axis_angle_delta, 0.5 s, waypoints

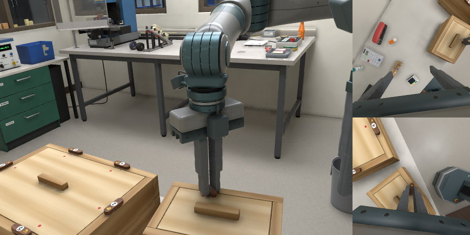R 718 10 115, 0 0 -100, -98 -18 0, 14. L 644 330 262, 0 0 -100, 0 -100 0, 128. Camera 896 494 473, -23 -90 -38, -96 27 -6

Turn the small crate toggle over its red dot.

right position: 0.8 -0.3 0.1; rotation: 0.00 0.00 -1.00 40.6; gripper: 0.0
left position: 0.0 0.0 0.0; rotation: 0.65 -0.75 0.13 0.1
